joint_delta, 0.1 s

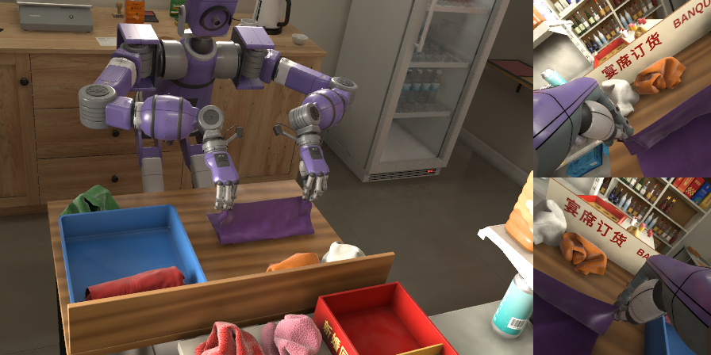R joints 118 34 -87 106 42 -77 78, 610 -56 113, 17 4 -98, 99 -1 17, 0, tips 13 41 125, 20 52 126, 4 49 125, -13 47 121. L joints 112 53 -79 111 45 -68 64, 606 180 112, 17 -3 -98, -98 0 -17, 0, tips 12 -47 124, 22 -46 124, 4 -53 127, -13 -47 122. Torso joints 337. Base. Camera 1686 -533 927, -75 40 -52, 38 91 16

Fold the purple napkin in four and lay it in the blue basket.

R480515488558447479541500t503520492i500486494m500495497r500501500 L472529497557446505544501t505482493i498509496m501511495 B500500500
